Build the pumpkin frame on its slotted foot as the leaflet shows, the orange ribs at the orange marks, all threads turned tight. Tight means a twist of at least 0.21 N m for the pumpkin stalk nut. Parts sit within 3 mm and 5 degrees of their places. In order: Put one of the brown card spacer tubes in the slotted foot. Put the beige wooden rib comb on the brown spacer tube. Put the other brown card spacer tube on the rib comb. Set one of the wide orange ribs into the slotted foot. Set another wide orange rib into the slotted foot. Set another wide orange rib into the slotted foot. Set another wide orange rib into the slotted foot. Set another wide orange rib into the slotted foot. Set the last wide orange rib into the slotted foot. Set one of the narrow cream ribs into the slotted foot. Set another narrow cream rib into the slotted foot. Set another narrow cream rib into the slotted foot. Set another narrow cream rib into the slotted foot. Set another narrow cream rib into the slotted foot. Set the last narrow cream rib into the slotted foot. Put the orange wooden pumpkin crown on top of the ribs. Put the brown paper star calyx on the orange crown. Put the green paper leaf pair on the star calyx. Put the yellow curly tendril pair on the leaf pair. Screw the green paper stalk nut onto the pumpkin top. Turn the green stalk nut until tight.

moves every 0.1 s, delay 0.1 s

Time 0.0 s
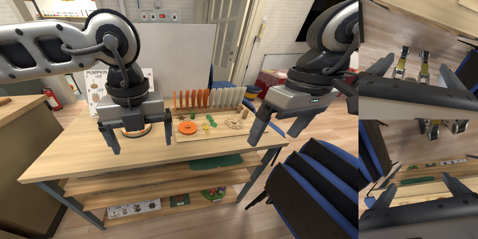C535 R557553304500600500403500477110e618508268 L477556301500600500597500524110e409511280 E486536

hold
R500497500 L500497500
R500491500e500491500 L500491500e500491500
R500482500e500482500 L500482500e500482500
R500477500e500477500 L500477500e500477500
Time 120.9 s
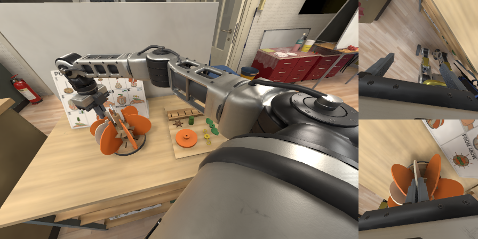C545 R418592345500600500529500596003e489533333 L413554225500600500567500574110e394520158 E452545

R499506500
R499502500500500501500
hold
hold
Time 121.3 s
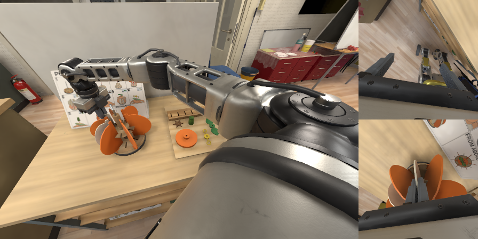C545 R418594345500600500529500596003e488534333 L413554225500600500567500574110e394520158 E452545

R499501500500500500511
hold
hold
R501500501500500501500
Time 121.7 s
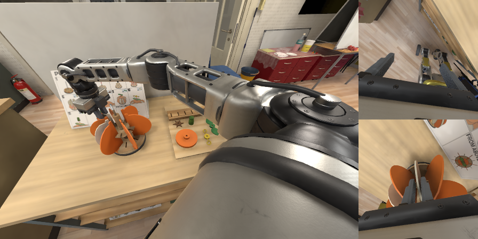C545 R418594345501600500529500596014e488534332 L413554225500600500567500574110e394520158 E452545

hold
hold
hold
hold
R500490500
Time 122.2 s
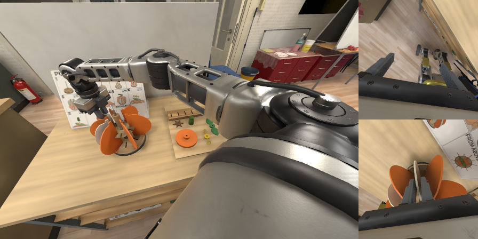C545 R418594345500600500529500596014e489534333 L413554225500600500567500574110e394520158 E452545

R500479500
R502468501
R507463502
R520465508500501500500
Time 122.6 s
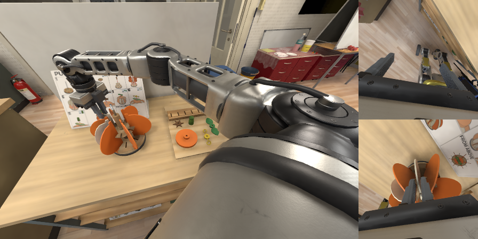C545 R418586345500600500529500596014e490530333 L413554225500600500567500574110e394520158 E452545

R534473514500502500500
R548483520500505500500
R557490522499508499500
R561496524499510499500
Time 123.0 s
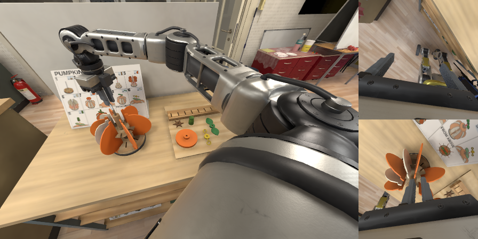C545 R432574351499600501532499595014e504525342 L413554225500600500567500574110e394520158 E452545

R561500524500513500500
R561502524500515500500
R562503524499516499510
R561504524499516499500
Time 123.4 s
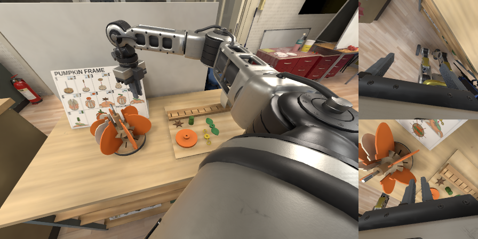C545 R458573361499600501549500587014e529526348 L413554225500600500567500574110e394520158 E452545

R561504524500516500500
R561503524500516500500
R561502524500516500500
R560503525500516499500
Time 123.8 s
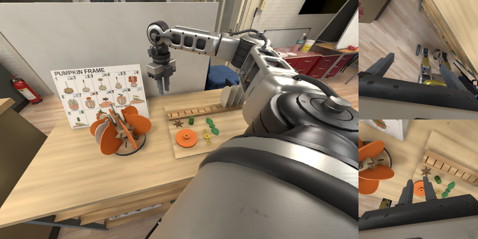C545 R485574371499600500569500573024e553528346 L413554225500600500567500574110e394520158 E452545

R560503524500516499500
R561503524500516500500
R561502524500516500500
R561503524500516499500
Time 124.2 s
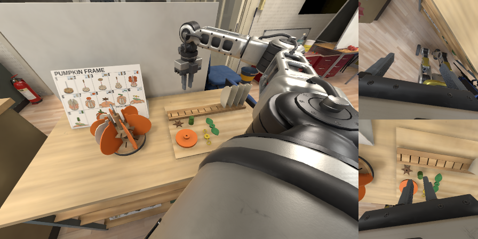C545 R512576382499600500584500554024e570529339 L413554225500600500567500574110e394520158 E452545

R561503524500516499500
R560503525500514500500
R560503524500512500500
R557504523500509500500
